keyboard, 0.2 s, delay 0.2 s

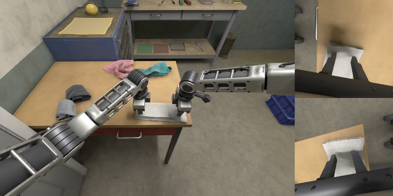R 151 511 374, 1 99 15, -2 15 -99, 40. L -32 510 383, 1 99 15, 3 -15 99, 39. Base. Head 0 49. Camera 1348, 0 75 66, 100 0 0

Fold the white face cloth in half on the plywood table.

R> r1 L> r1
